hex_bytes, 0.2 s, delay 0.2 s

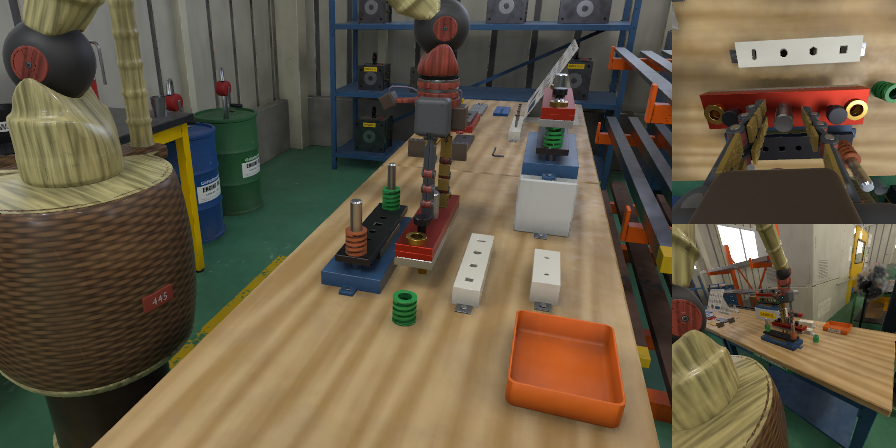R 157 318 845, 0 100 1, -36 1 -93, 50. Base. Camera 430, -1 39 92, 100 1 0

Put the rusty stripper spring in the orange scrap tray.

8027FE7828008008009E9800800800
